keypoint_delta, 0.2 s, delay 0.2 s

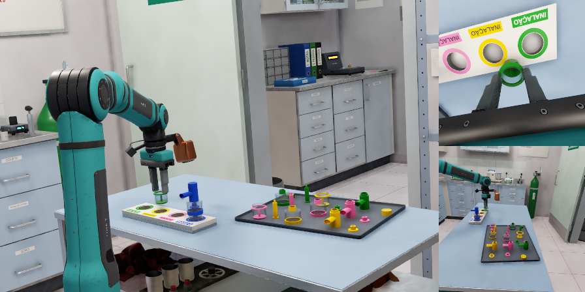R -223 446 1872, 1 100 0, -70 0 71, 38. Camera 530, -1 17 98, 100 8 0

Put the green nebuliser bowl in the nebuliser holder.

R445501513494499503500499496
